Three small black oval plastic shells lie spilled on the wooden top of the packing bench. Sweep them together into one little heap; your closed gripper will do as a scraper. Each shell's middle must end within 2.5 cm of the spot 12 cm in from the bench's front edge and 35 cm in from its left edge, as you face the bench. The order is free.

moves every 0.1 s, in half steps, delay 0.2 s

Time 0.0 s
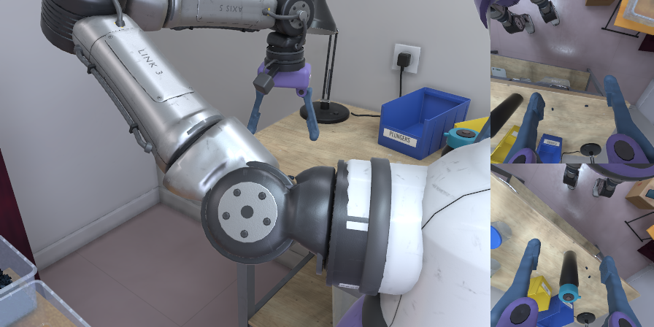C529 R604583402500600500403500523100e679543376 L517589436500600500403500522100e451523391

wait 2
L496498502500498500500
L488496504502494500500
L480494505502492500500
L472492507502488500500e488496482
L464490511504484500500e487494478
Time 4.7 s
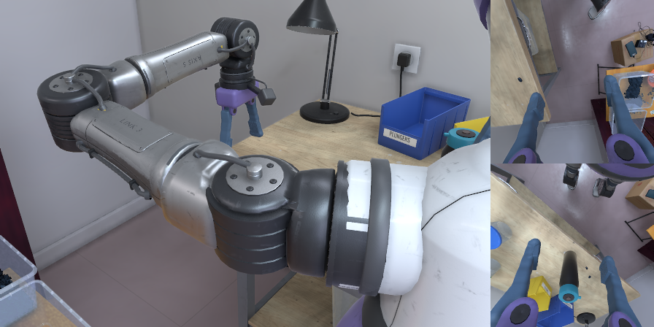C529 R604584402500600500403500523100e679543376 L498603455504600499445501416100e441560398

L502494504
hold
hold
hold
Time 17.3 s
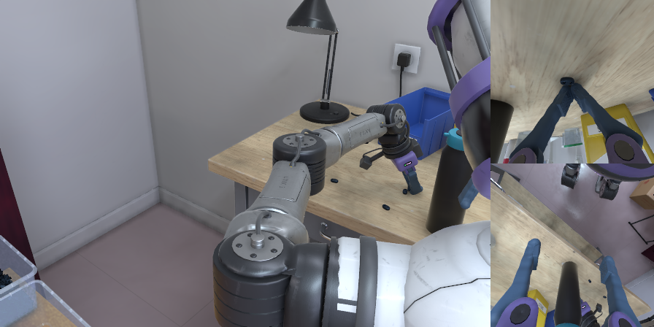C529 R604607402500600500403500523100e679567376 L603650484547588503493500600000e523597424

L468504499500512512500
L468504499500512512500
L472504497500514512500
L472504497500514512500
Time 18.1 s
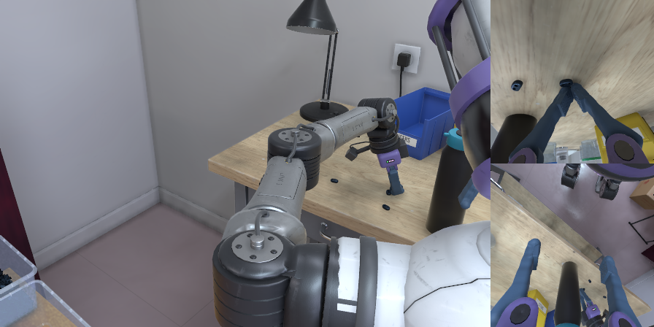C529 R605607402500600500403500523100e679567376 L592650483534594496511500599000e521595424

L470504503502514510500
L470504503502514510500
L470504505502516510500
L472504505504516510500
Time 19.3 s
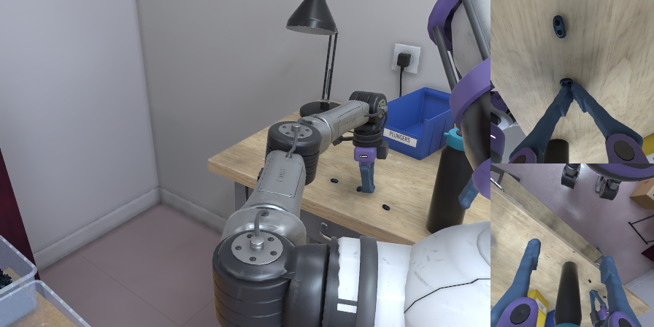C529 R605607402500600500403500523100e679567376 L574651486510599496543499590000e520592424

L474504513506514508500
L474504515506514508500
L474504515504514506500
L478504513502514502500
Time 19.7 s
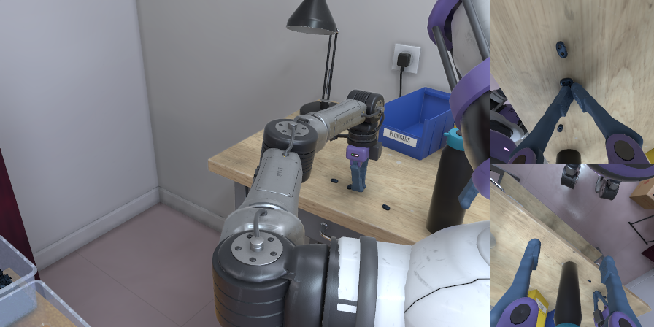C529 R605607402500600500403500523100e679567376 L569651488504600499553499585000e518591425

L480504513502512500500
L484504512500510500500
L490504508
hold
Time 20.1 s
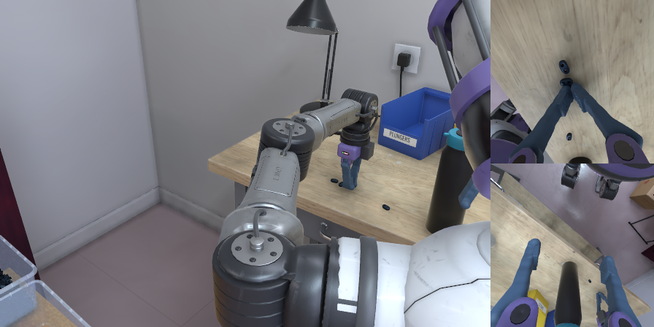C529 R605607402500600500403500523100e679567376 L564651491501600501562498579000e517591425

hold
L506484494498502498500
L512466484496506496500
L525466471492510492500
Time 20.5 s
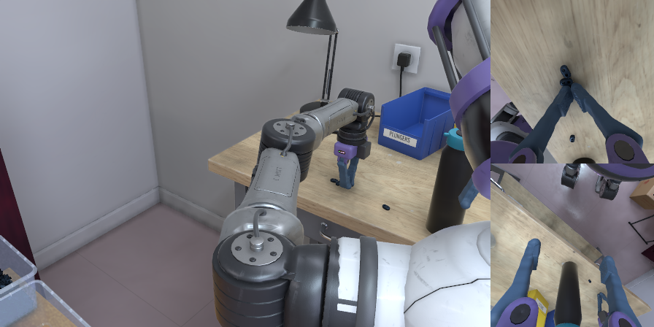C529 R605607402500600500403500523100e679567376 L563651491501600501564499577000e517591425

L533478457486514488500
L542486443484516488500
L546490433484516488500
L550494427484516488500
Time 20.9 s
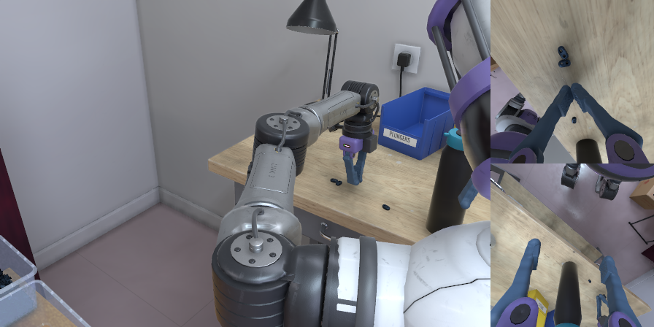C529 R605607402500600500403500523100e679567376 L567645485506600494569500572000e514589425

L548498431484516488500
L531500455484516486500
L515502476486514488500
L513504480490508492500
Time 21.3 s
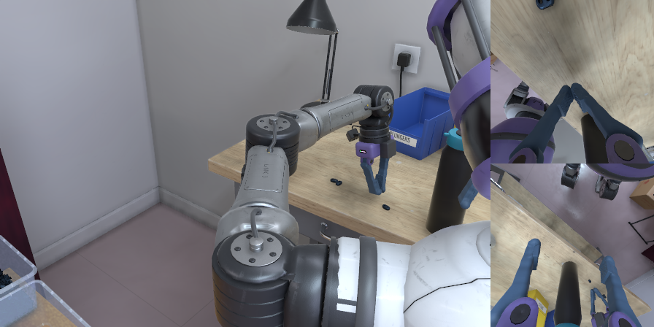C529 R604607402500600500403500523100e679567376 L578644470514597482577501563000e511590426

L521506471494506496500
L531510457494508494500
L535514449492508492500
L523510465492506496500
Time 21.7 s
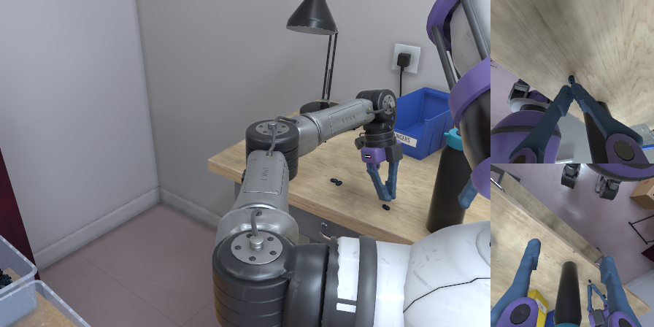C529 R604607402500600500403500523100e679567376 L581644464518595474582500557000e511592426

L508504488
hold
hold
L498512502
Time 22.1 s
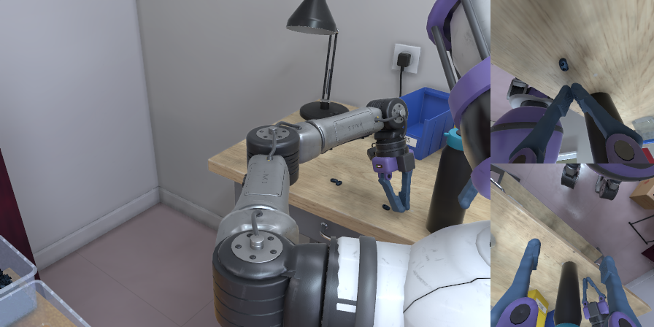C529 R604607402500600500403500523100e679567376 L587646457520593469585500553000e512594426

L498522504500498500500
L496522508
L494514512
L492506514
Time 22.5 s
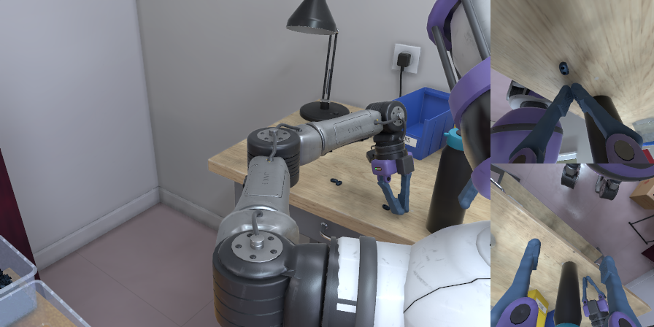C529 R604607402500600500403500523100e679567376 L586649458520593468584500554000e512595426

L487504520502498500500
L485504522
L483504526504500502500
L483504526508500504500
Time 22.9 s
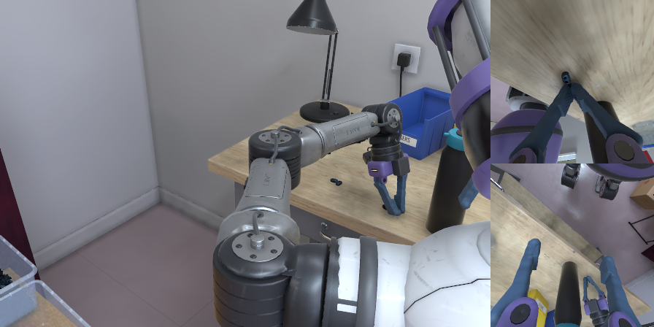C529 R605607402500600500403500523100e679567376 L585650460521593469584499554000e513596425

L481504526508500506500
L481504528508500506500
L481504528508500504500
L481504526508500504500
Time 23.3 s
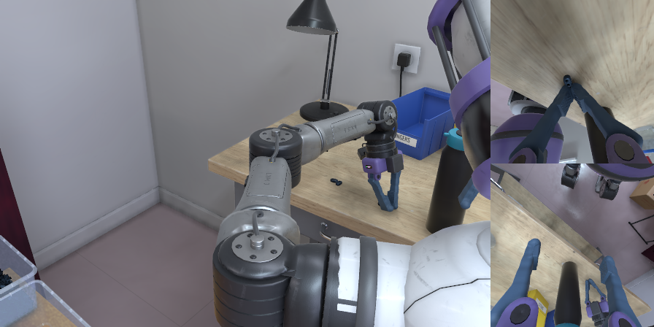C529 R605607402500600500403500523100e679567376 L582650465519594472584499554000e513595425

L483504526508500506500
L483504526508500506500
L483504528508500504500
L481504528508500504500
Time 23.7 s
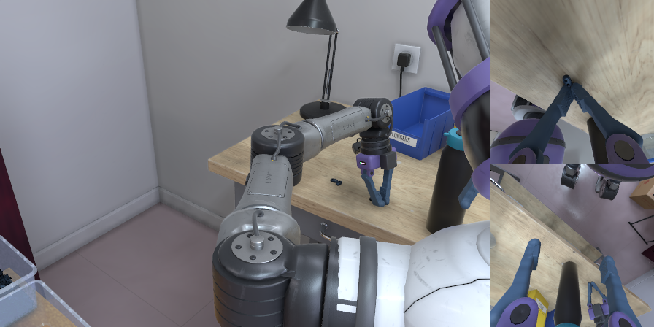C529 R604607401500600500403500523100e679567376 L578650470515596477584499554000e514594425

L483504526508500504500
L483504526508500506500
L483504526508500506500
L483504526508500504500
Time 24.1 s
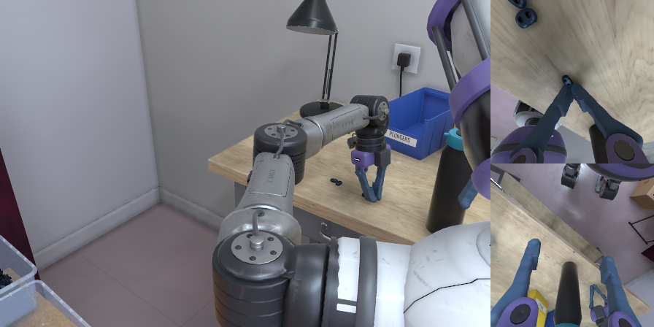C529 R605607402500600500403500523100e679567376 L575650475512598483584499554000e515593425

L483504526508500504500
L483504526508500504500
L483504526508500504500
L483504528508498506500
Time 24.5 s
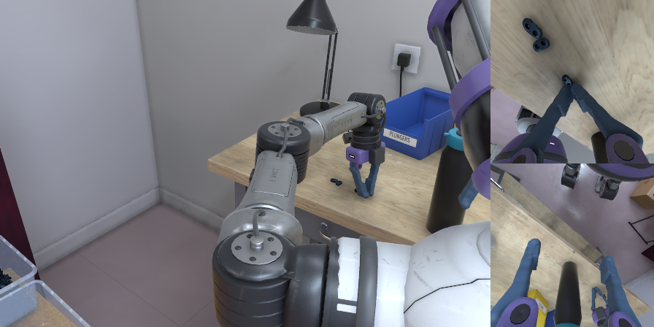C529 R604607402500600500403500523100e679567376 L572651480508599489584499554000e516592425

L485504526508500506500
L483504526508500504500
L483504526508500504500
L483504526508500504500
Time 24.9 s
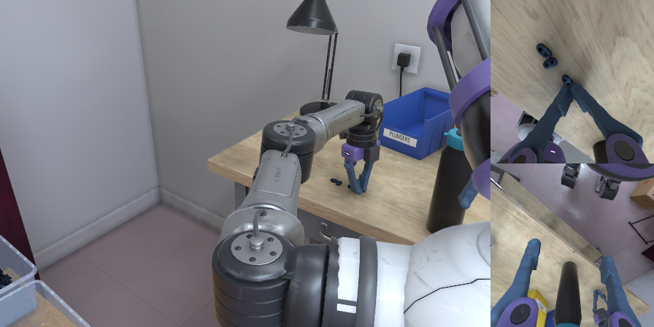C529 R605607401500600500403500523100e679567376 L568651485504600494584500554000e518592425

L485504526508500504500
L487504522
L490504516
L494504510
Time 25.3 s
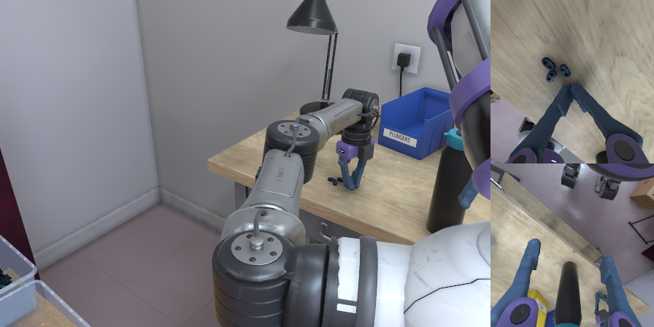C529 R605607402500600500403500523100e679567376 L565651490501600500584499554000e520592424

hold
hold
L500484500506500504500
L500468502512500506500
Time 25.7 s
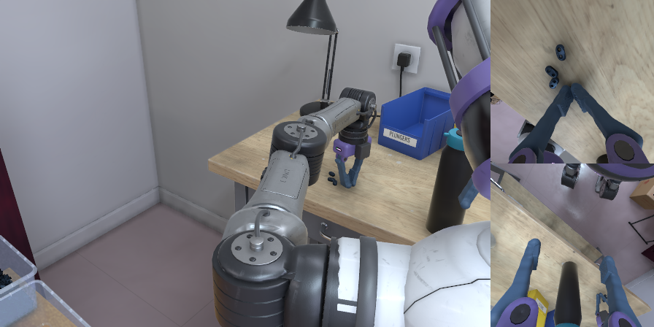C529 R605607401500600500403500523100e679567376 L564651492501600500584499554000e522592424

L492466514518500510500
L479478533524500517500
L469488551526500519500
L462492559528498519500
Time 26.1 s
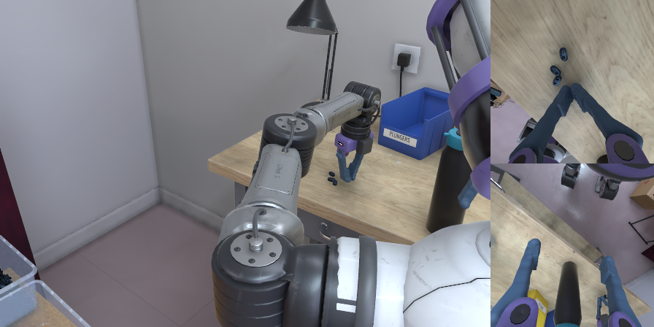C529 R604607402500600500403500523100e679567376 L563646494495600509584499555000e518588425

L473494543528498519500
L487498522526500517500
L488500518518500512500
L481504528510500506500
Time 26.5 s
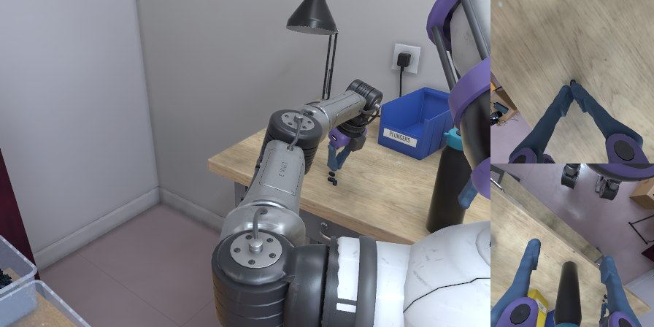C529 R604607402500600500403500523100e679567376 L556644505481594528583500555000e519587424

L475510541512500508500
L471512547516500510500
L479506531512500508500
hold
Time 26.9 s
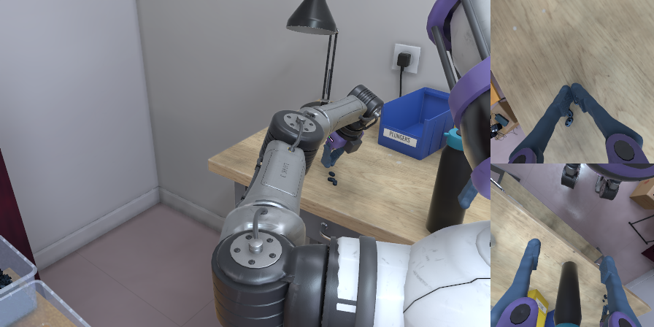C529 R604607402500600500403500523100e679567376 L552645511474589538583500555000e520588424

hold
hold
L502512500
L502524498
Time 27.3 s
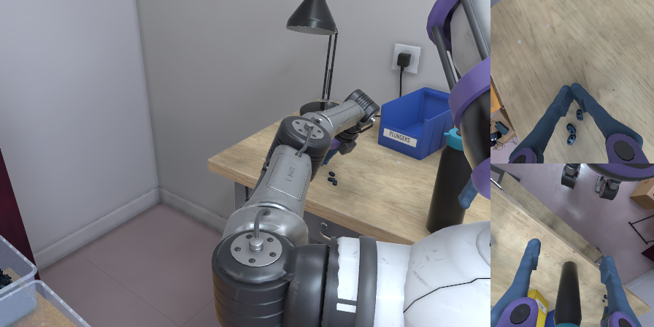C529 R604607402500600500403500523100e679567376 L549646515471586543583501555000e523590424

L506524492
L508514490
L508506488
L508504486
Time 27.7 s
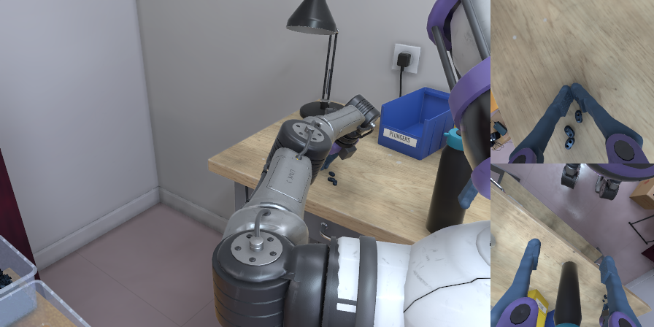C529 R604607402500600500403500523100e679567376 L550649514471586543583501555000e523592424

L508504486
L510504484
L512504482
L515504480
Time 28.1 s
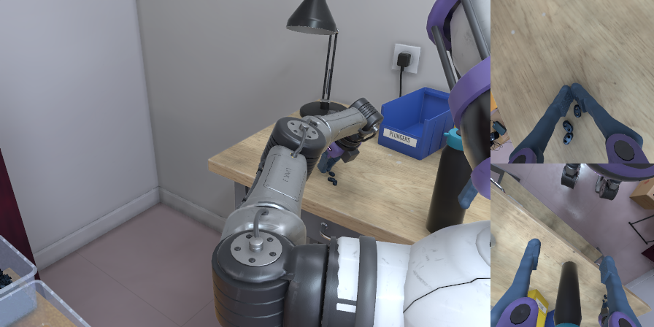C529 R604607402500600500403500523100e679567376 L551650512471585543583500556000e520591424

L515504480
L512504482498502498500
L512504482
L512504482
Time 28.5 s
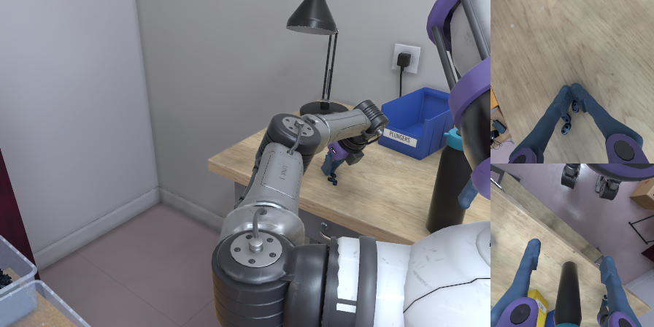C529 R604607402500600500403500523100e679567376 L553650509471585543583500556000e518589425

L512504484
L510504488
hold
L504504494
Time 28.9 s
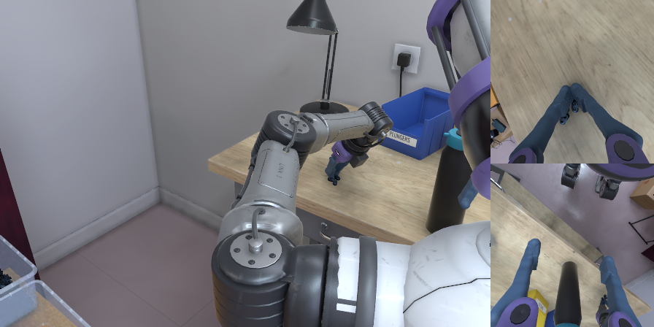C529 R604607402500600500403500523100e679567376 L555650506472585543584500555000e516588425

hold
hold
L500484504
L498464508498500500540
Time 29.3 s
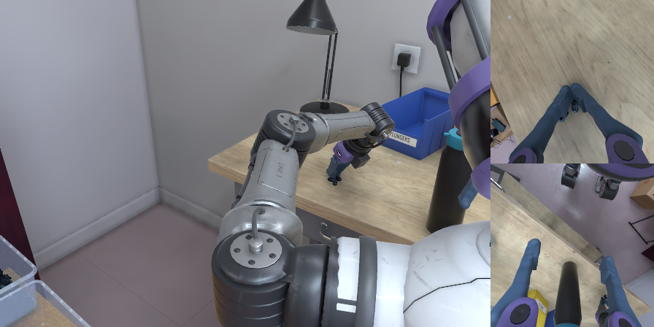C529 R604607402500600500403500523100e679567376 L556650505472585543584500555000e516588425

L500452500500500500540
L506450482500500500540
L511444466500500500540
L517438456500500500540
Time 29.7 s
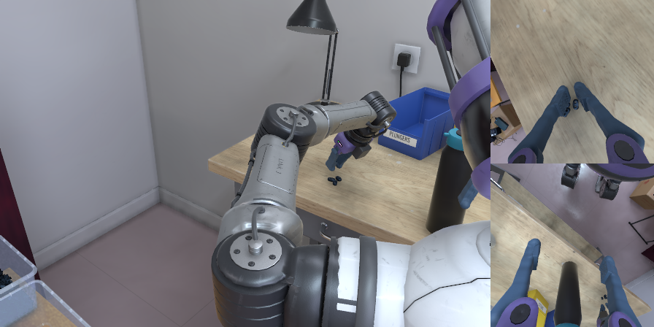C529 R604607402500600500403500523100e679567376 L556642505472586543584500555021e516585425

L521438449500500500540
L524444445500500500537
L517458452
L513474466
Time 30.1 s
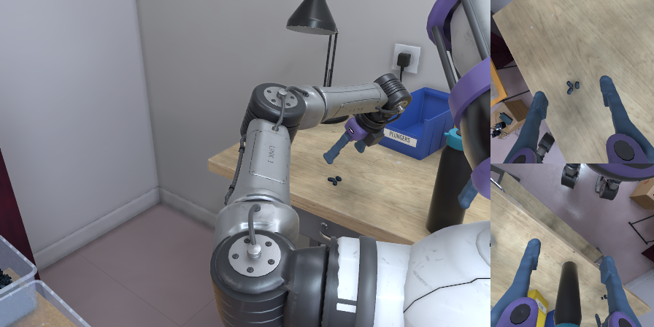C529 R604607402500600500403500523100e679567376 L560629495472586544584500554098e511575424

L508488482
hold
L500500500
hold
